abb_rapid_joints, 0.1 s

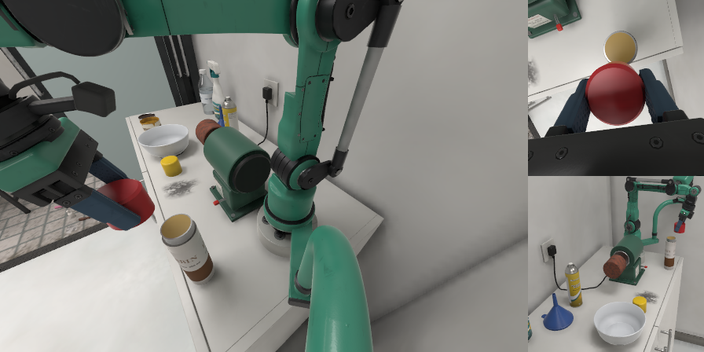R joints -36 0 90 0 108 -1, 199 145 234, -24 -18 -95, -60 80 0, 45. Camera 14 257 395, 12 -75 -65, -99 -16 0
MoveAbsJ [-36.4,0.1,89.8,-0.4,107.6,-0.6], vmax, fine, tool0;
g_MoveTo 45.3;

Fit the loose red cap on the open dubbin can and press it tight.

MoveAbsJ [-38.6,0.2,90.1,-0.1,107.7,0.6], vmax, fine, tool0;
g_MoveTo 35.4;
